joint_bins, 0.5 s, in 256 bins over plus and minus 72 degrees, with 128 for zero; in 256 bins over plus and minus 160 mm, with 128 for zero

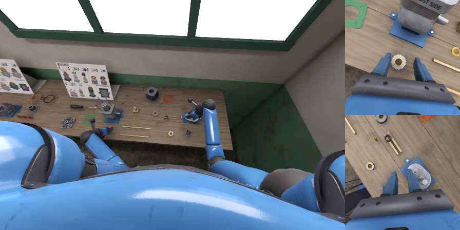R joints -7 9 98 23 -92 125, 529 -76 121, 19 42 -89, 91 -42 0, 28. L joints 56 0 92 26 -67 131, 400 538 40, 56 13 -82, 22 -98 0, 62. Torso joints 801. Base. Head 5 60. Camera 97 6 860, 50 4 -87, 9 -100 0

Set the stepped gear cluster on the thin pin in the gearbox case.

125 130 124 124 114 99 92 128 128 128 128 128 128 168 128 128 128 128 128 128
